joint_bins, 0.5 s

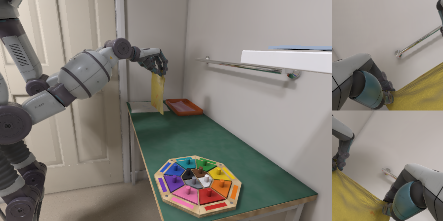R joints 18 4 -17 117 0 -49 7, 694 -19 1020, 60 17 -78, 76 19 62, 0, tips 20 49 153, 27 64 155, 6 62 154. L joints 16 12 -9 118 1 -49 13, 711 176 1017, 62 -4 -79, -79 5 -62, 0, tips 22 -51 154, 33 -64 155, 7 -60 154. Torso joints 559. Base. Camera 355 -900 1128, 37 87 -31, 92 -38 3

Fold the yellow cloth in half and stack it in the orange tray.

161 139 101 107 111 104 170 1 128 128 128 128 128 128 128 128 128 149 133 132 110 141 110 125 0 128 128 128 128 128 128 128 128 128 128 128 128 128
